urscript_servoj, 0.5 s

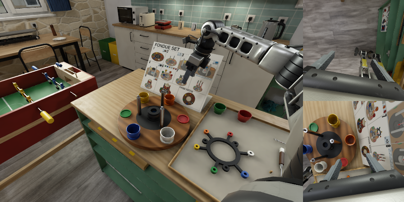R joints 81 73 -71 72 -90 84 -22, 494 -513 203, 26 9 -96, 34 -94 1, 74. L joints 117 78 -94 121 -73 106 -135, 330 330 286, 0 0 -100, 0 -100 0, 110. Torso joints 439. Base. Head -34 37. Camera 111 -49 506, 66 -45 -61, -56 -83 0
servoj([1.4096, 1.2699, -1.2413, 1.2512, -1.5775, 1.4631, -0.3803]) # right
rq_move(84) # right
servoj([2.0397, 1.3684, -1.6345, 2.1101, -1.2787, 1.8575, -2.3583]) # left
rq_move(0) # left
set_torso([0.439])
set_base([0.000, 0.000, 0.0000])
set_head([-0.5990, 0.6507])

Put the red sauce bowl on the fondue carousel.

servoj([1.2823, 1.4992, -1.2715, 1.2282, -1.5064, 1.4566, -0.6458]) # right
set_base([0.000, 0.000, 0.0002])
